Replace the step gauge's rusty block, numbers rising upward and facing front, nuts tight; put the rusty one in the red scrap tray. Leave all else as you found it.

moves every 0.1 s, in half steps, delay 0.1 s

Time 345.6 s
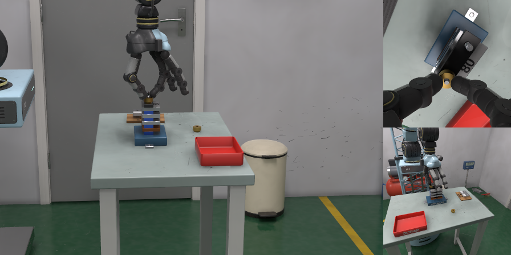C517 R473605677500600500579500561010t500482674i530602673m500515675r470602673e400448658

R496508499500410500500i500506496r500506496
R496508499500412500500i500504497r500504497
R498508500498412502500i500504497r500503497
R498508500498412502500r500503498
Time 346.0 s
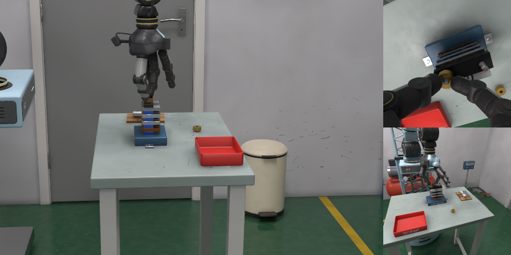C517 R473605677501600501525499597010t500481674i530610668m500515675r470610668e400448657

R498508498500412502500t500501500i500502499m500499500
R498508498500412500500
R498508498500412500500
R498506498500410500500
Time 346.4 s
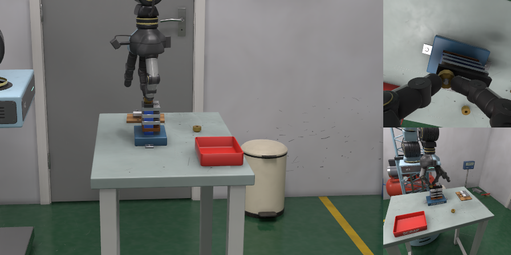C517 R473605677500600500462500592010t500481674i530613666m500514675r470613666e400448654

R500506498500410502500
R500506500498420500500
R500506500500452500500
hold
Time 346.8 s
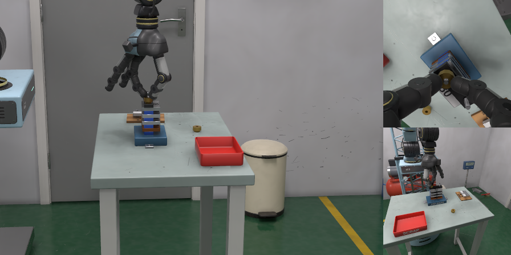C517 R473605677500600500414500552010t500481674i530613666m500515675r470613666e401448652

Rt500502500m500498500
Rt500503500i500498501m500496500r500498501
R500500500500500500500t500504499i500497502m500495499r500497502
Ri500496502m500494499r500496503
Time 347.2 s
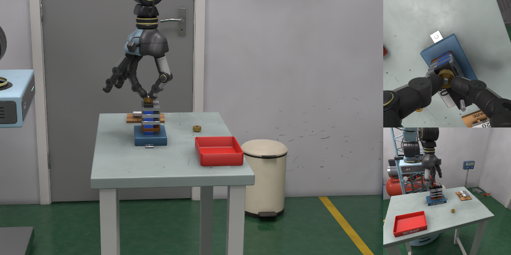C517 R473604677500600500411500545010t500481674i530612667m500514675r470612667e401448652

Rt500505499i500496503m500493498r500496503
Rt500505499i500495503m500492497r500495503
R500500500500500500500t500505499i500495503m500491497r500495503
Rt500504499m500490496r500495503
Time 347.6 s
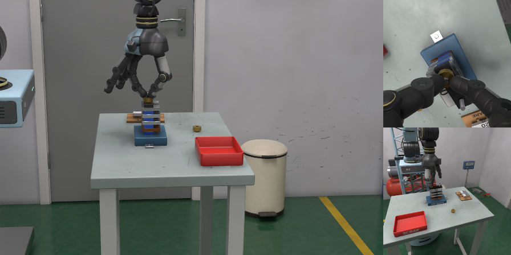C517 R473604677500600500410500544005t500485673i530607670m500514676r470607670e401448652

Rt500504498i500495502m500489495r500495503
Ri500495502m500488495r500495502
R500500500t500505498i500495503m500487494r500495502
Rt500506498i500496502m500486494r500496502
Ri500496502m500486493r500496502
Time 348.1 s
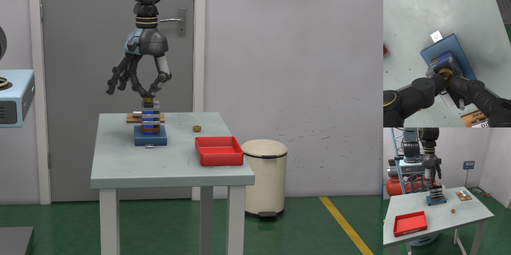C517 R473604677500600500410500544004t500486673i530600673m500513676r470600674e400448652

Ri500496502r500496502
Ri500497502
R500504498500502500500t500505498i500501500m500488495r500501500
R500508498500504500500t500497500i500513493m500498498r500513493
R500510498500514502500t500488502i500521487m500510501r500522487
R502510498500528502500t500485502i500521486m500514502
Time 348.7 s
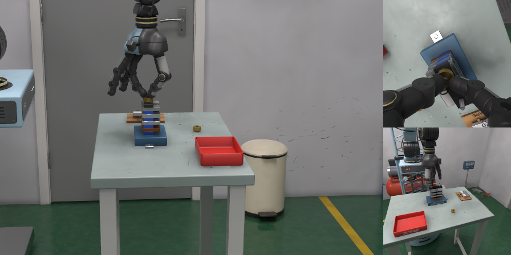C517 R473604677501600500411500545004t500486673i530599674m500513676r470599674e400448652

R500508498500550500500t500482504i500516489m500516503r500516489
R498508498500572500500t500481504i500511492m500510502r500510492
R500500502500584500500t500490502m500504501r500507494
R502498502500588500500t500498500
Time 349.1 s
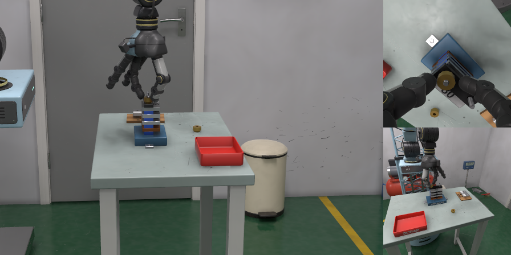C517 R473606677500600500431500573034t500471676i530622659m500527678r470622660e401448653

R500498500500590500500t500503500i500501499m500499500
R500500500500590500500i500502498r500503497
R500500500500590500500
R500500500500590500500
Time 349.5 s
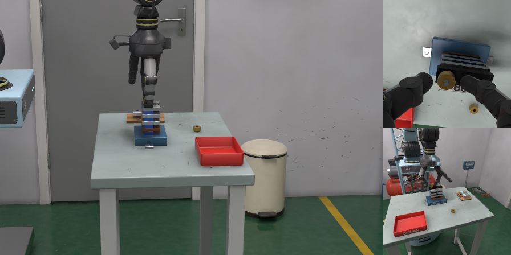C517 R473605677500600500490500599036t500469676i530623659m500528678r470623659e401448655

R500500500502588500500
R500500502502588500500i500503497
R500500500500588500500
R500500500500590500500
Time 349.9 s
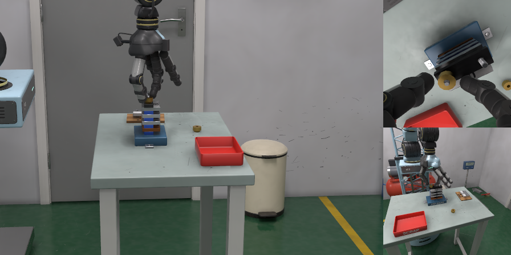C517 R473605677500600500553500585034t500470676i530623659m500528678r470622659e401448657

R500500500500590500500
R500500500500590500500
R500500500500588500500
R500500500500588500500
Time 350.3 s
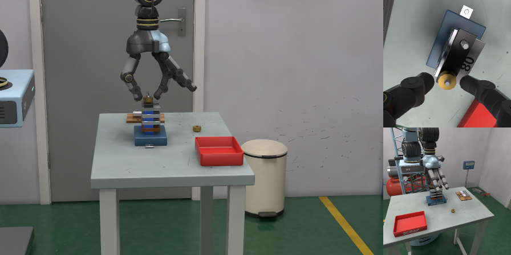C517 R473605677500600500594500535034t500470676i530622659m500528678r470622659e400448659

R500502500500590500500
R500502500500584500500
R500502500500552500500
hold
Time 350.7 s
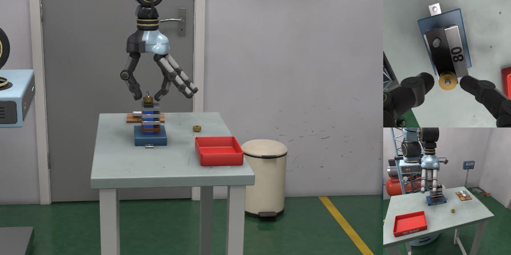C517 R473606677500600500596500472034t500470676i530622659m500528678r470622659e400448661

R500500498500502500500
hold
R500500500
R500504500
R500508500
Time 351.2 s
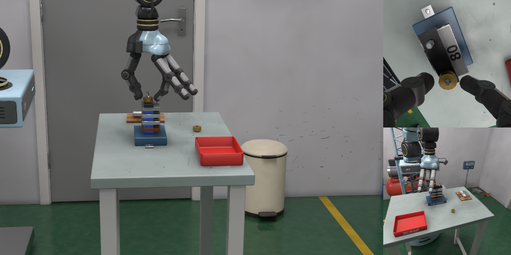C517 R473606677500600500593500464034t500470676i530622659m500528678r470622659e400448661

hold
hold
hold
Rt500504500i500502498m500496500r500502498
Rt500505500m500495500
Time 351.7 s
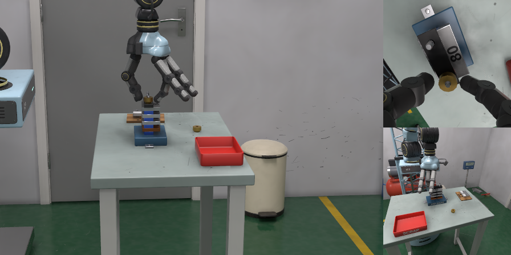C517 R473607677500600500593500464034t500470676i530622659m500528678r470622659e401449662

Rt500505500m500495500
Rt500505500m500495500r500503497
Rt500505500m500495500
Rt500505500m500500499
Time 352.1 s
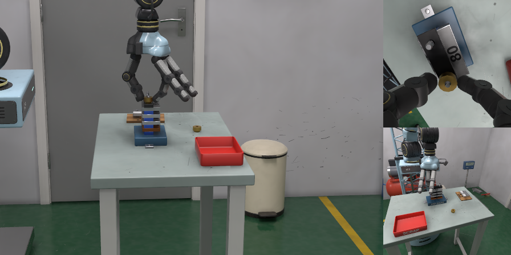C517 R473607677500600500593500464025t500475676i530621660m500523678r470621660e400449662

Rt500505498m500492497
Rt500515493i500499500m500475489r500500499
Rt500525488i500496503m500460480r500497503
Rt500528486i500493505m500456476r500494505
